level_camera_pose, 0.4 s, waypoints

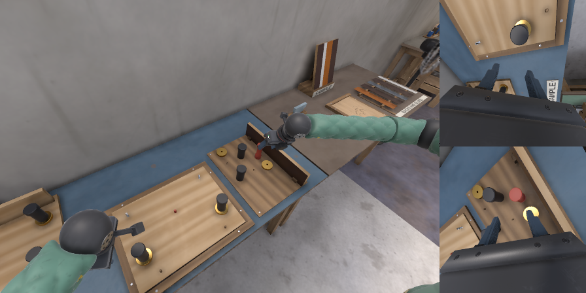R 228 655 607, -28 90 34, 95 20 25, 56. L -282 618 178, -18 97 15, 10 17 -98, 56. Base. Camera 795, 2 74 68, 100 -3 0
R557664402472590534595520525056 L430655294482597515510517402056 B500500500

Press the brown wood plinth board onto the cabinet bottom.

R570667417469584544583502555056 L425651293475595519560531426056
